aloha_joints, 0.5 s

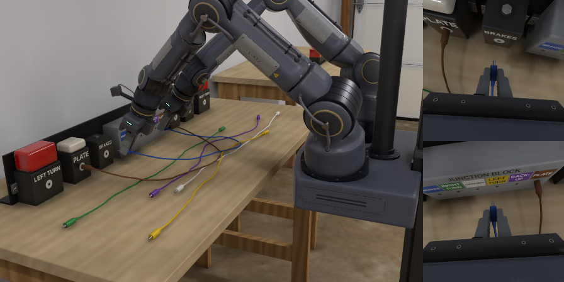R joints -33 57 -14 83 125 -27 71, 629 -7 73, 56 -4 -83, -5 -100 1, 12. L joints 0 46 4 88 123 -30 50, 628 198 65, 45 5 -89, 11 -99 0, 12. Torso joints 539. Base. Camera -153 1259 530, 41 -85 -33, -90 -43 -2
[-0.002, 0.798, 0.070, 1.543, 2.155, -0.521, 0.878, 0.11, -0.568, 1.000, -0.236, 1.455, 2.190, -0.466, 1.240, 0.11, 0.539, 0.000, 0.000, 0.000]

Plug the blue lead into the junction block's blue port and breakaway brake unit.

[0.081, 0.854, 0.133, 1.487, 2.159, -0.487, 0.714, 0.00, -0.589, 1.042, -0.193, 1.395, 2.199, -0.495, 1.220, 0.00, 0.539, 0.000, 0.000, 0.000]
